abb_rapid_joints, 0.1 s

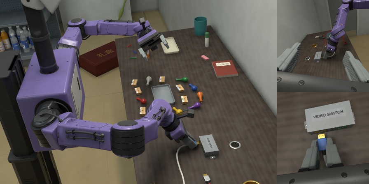R joints 103 35 61 113 34 71 69, 543 -96 21, 56 3 -83, 6 -100 0, 19. L joints 159 91 22 115 11 -65 88, 452 221 273, 18 -98 -7, -91 -14 -40, 94. Torso joints 652. Camera 370 -1193 1009, -1 83 -55, 99 -6 -10
T_ROB_R: MoveAbsJ [102.8,34.9,61.1,112.8,34.5,71.1,69.4], vmax, fine, tool0;
T_ROB_R: g_MoveTo 18.9;
T_ROB_L: MoveAbsJ [158.8,91.1,21.9,114.8,11.4,-64.9,88.1], vmax, fine, tool0;
T_ROB_L: g_MoveTo 94.0;
Set_torso [651.5];

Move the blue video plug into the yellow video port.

T_ROB_R: MoveAbsJ [102.6,34.7,61.2,112.3,34.7,70.8,69.2], vmax, fine, tool0;
T_ROB_R: g_MoveTo 0.0;
